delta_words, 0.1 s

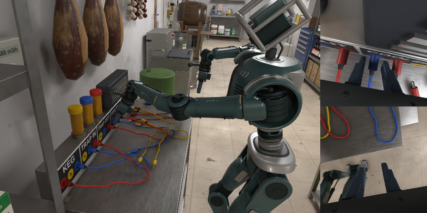R 242 507 1357, -14 99 2, 18 1 98, 32. L -200 580 1092, -46 88 9, 19 0 98, 32. Base. Camera 647, 1 42 91, 100 -3 0

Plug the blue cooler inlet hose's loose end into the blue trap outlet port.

R right 0 L right 1 tipaway 0 open 2 B500500500
